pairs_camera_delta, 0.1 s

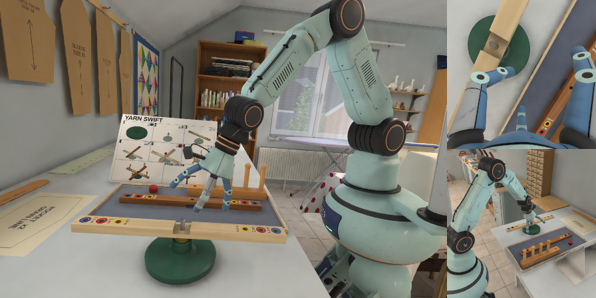R -63 137 544, -44 89 11, -5 -14 99, 118, tips 0 -22 146, 77 45 143, -78 45 142. Base. Camera 1212, 8 -97 -22

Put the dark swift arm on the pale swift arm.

position x=-3 y=+0 z=+48 rotation rx=+0.7 ry=+0.0 rz=+1.6 grip=+1 thumb thumb_x=+0 thumb_y=+0 thumb_z=+0 index index_x=+0 index_y=+0 index_z=+0 middle middle_x=+0 middle_y=+1 middle_z=+0 | base forward=+0 left=+0 turn_left=+0.0
